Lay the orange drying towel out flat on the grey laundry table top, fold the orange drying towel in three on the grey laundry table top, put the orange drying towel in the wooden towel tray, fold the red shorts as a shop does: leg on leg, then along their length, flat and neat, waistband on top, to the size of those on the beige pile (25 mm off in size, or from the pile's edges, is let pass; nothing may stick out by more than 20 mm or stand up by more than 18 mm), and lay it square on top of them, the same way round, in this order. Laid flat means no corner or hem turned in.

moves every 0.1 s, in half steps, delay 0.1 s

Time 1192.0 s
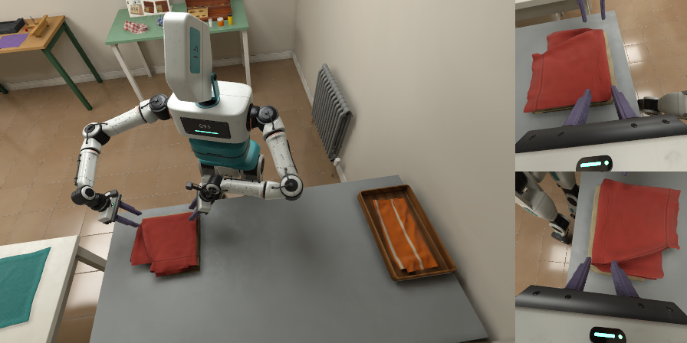C555 R350766369541591503509499400056e313697441 L412766375441581492487500599056e526706373

R476496472499514474500 L539502453497500525500
R474496473499514476518 L540502455499500525518
R476494474501514475500 L540502455499500523500
R476494474501514475518 L540502455497500523518
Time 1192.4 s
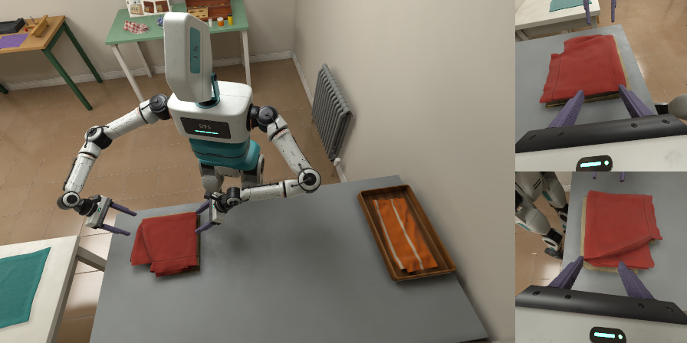C555 R344764362560580497497498400092e316701437 L421766363426567491487499599092e545706383

R476496472499512476500 L539502453497500523500
R478496474499512476500 L538500455496500521500
R487498484499508486500 L525500470497500515500
hold
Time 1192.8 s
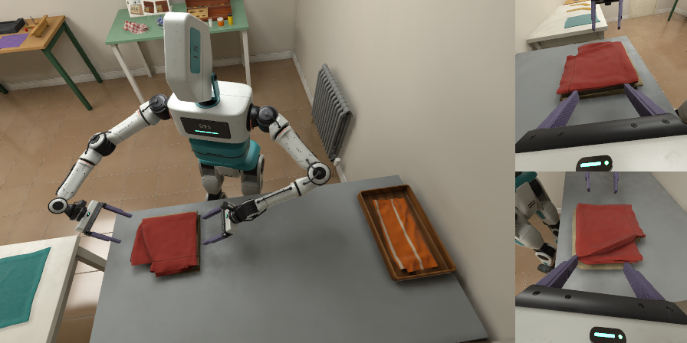C555 R339763357573568492489500401110e319704431 L429766355417555489487500599110e552706388

hold
R498502500
hold
R500500502500502500500 L496500501
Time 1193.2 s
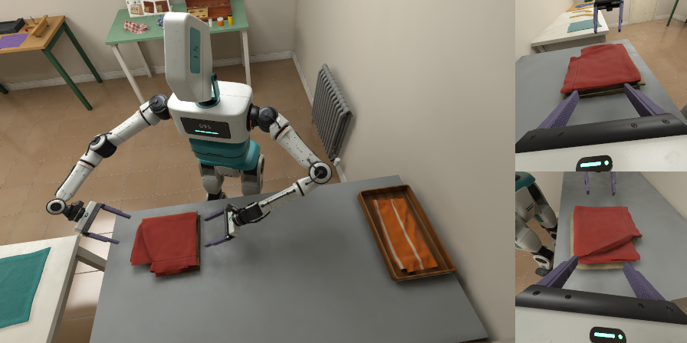C555 R339763356574567490487500401110e320704430 L430766353416553489487500599110e553707389

R507502513503512504500e473492546 L484500503499500496500
R513502526504524507500e453484587 L473500506501500494497
R517502533504530507500e453478599 L465498509501500494500
R517500533504530507500e466476591 L463500510501500494500
